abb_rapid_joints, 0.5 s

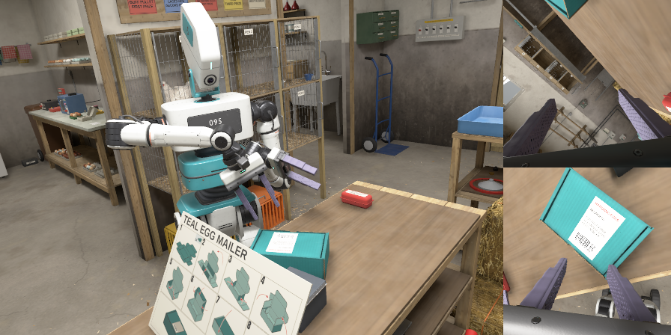R joints 105 21 -103 86 -68 62 70, 514 15 174, 8 37 -93, -16 -91 -38, 65. L joints 4 8 -41 139 -61 -96 96, 442 235 193, 82 51 -27, -50 40 -77, 100. Torso joints 403. Base. Camera 1433 -357 671, -88 33 -34, 38 92 -10
T_ROB_R: MoveAbsJ [105.4,21.2,-103.3,85.7,-68.2,62.5,70.3], vmax, fine, tool0;
T_ROB_R: g_MoveTo 64.8;
T_ROB_L: MoveAbsJ [4.1,7.9,-41.2,139.5,-60.7,-96.2,96.0], vmax, fine, tool0;
T_ROB_L: g_MoveTo 99.9;
Set_torso [402.7];
Set_base [0.0,0.0,0.0];

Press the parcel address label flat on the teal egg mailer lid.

T_ROB_R: MoveAbsJ [112.4,33.3,-102.7,99.5,-65.3,66.1,72.6], vmax, fine, tool0;
T_ROB_R: g_MoveTo 100.2;
T_ROB_L: MoveAbsJ [4.2,7.8,-41.2,139.5,-60.7,-96.4,95.8], vmax, fine, tool0;
